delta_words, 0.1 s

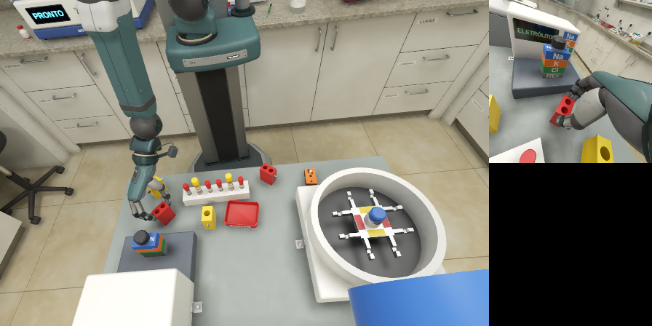R -292 609 308, 27 94 -22, -64 0 -77, 41, tips 15 18 125, 23 74 125, 7 74 125. Base. Camera 669, -7 80 60, 100 8 0

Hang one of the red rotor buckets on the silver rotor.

R right 1 up 1 tipaway 0 close 15t501507499i500497500m500497499 B500500500
